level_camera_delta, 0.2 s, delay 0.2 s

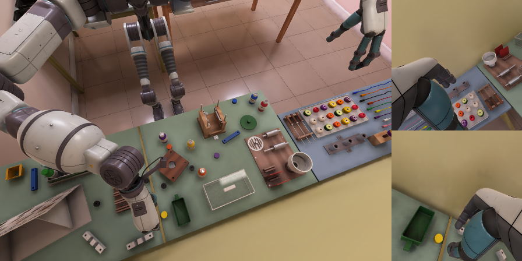R -139 668 0, 0 100 1, 22 1 -98, 18, tips 21 31 153, 23 85 155, 9 54 93. L 525 443 520, 0 100 0, -27 0 96, 119, tips 22 14 152, 30 -130 154, 6 -130 154. Base. Camera 767, 0 91 42, 100 0 0

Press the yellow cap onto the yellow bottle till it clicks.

R518556491499502499499t500500500i499499500m500500500 L500500500500500500500 B500500500
